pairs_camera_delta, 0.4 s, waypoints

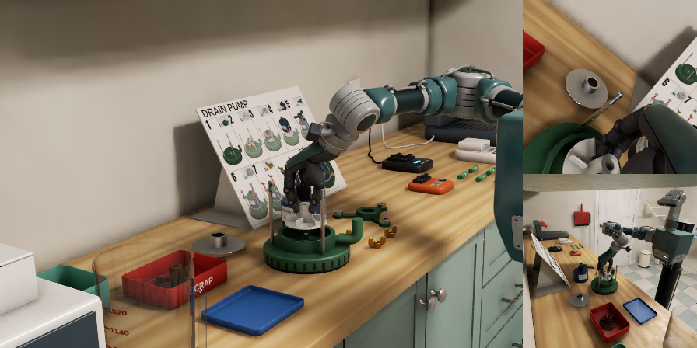R 85 62 1425, 4 97 25, -78 -13 62, 16, tips 15 30 124, 24 60 125, 7 62 125, -10 43 56, -22 41 51. Camera 523, -3 -97 -25

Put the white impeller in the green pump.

position x=+0 y=+12 z=+3 rotation rx=+0.0 ry=+0.0 rz=+0.1 grip=-15 thumb thumb_x=+2 thumb_y=+16 thumb_z=-5 index index_x=-2 index_y=-8 index_z=-3 middle middle_x=-1 middle_y=-6 middle_z=-2 ring ring_x=+0 ring_y=-1 ring_z=+0 little little_x=+1 little_y=-1 little_z=+0
